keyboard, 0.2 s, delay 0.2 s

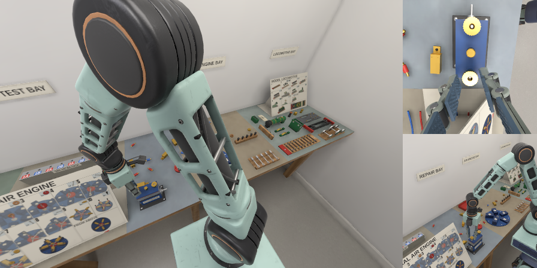R -285 572 239, 0 100 0, 64 0 -77, 33. Base. Camera 714, 0 71 70, 100 0 0

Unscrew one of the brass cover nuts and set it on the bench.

> f2 e9
